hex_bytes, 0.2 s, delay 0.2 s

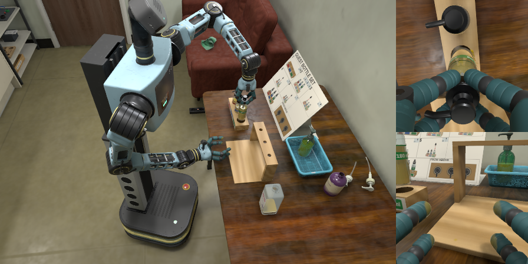R 131 1076 858, 91 4 40, 40 0 -92, 59, tips 19 -37 131, 19 38 131, -19 38 131, -19 -37 131. L 234 948 1051, 0 100 0, 100 0 -3, 2, tips 19 9 130, 19 -9 130, -19 -12 131, -19 13 131. Base. Camera 1132, 0 75 66, 100 0 0

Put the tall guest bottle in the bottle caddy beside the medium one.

8008008008008008007AD80080080080080080080080080080080080080580086B8027F181AFFF800800800800800800800800800800800800800800800
